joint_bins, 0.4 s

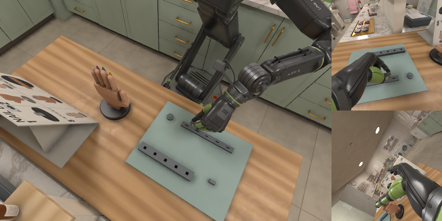R joints 22 35 20 108 -90 51 -121, 521 -298 342, 32 93 17, 94 -33 5, 96, tips 15 -12 123, 21 106 124, 4 106 125, -13 107 122, -28 104 102. L joints 49 73 -54 102 65 -44 63, 539 344 79, 17 -48 -86, -93 -37 2, 0, tips 15 -42 124, 17 -55 125, 7 -44 66, -10 -40 59, -21 -40 53. Torso joints 438. Base. Camera 806 459 643, -36 -33 -87, -69 72 1

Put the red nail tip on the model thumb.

128 128 128 128 128 128 128 255 128 128 128 128 128 128 128 128 128 128 128 128 128 128 128 168 90 124 134 102 76 164 0 128 128 128 128 128 128 128 127 126 127 127 127 128 127 126 128 128 128 128
